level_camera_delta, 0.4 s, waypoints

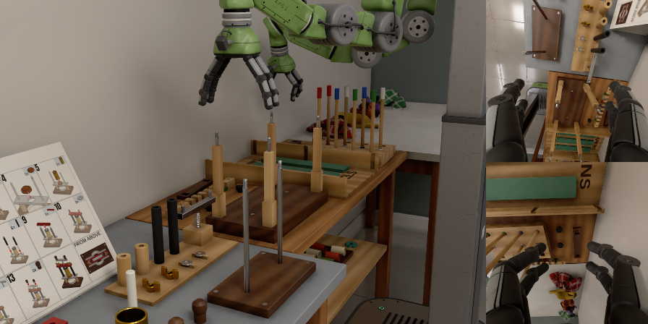R 139 310 2022, 12 96 24, -87 -1 49, 63, tips 18 -39 147, 18 39 147, -18 40 147, -18 -39 147. L -13 194 1204, 0 100 0, -92 0 39, 126, tips 18 74 147, 18 -74 147, -18 -74 147, -18 74 147. Base. Camera 1301, 0 26 96, 100 2 0

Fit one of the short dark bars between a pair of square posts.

R500501504500500500501t500500500i500501500m500500500r500500500 L499498504500500500500 B500500500
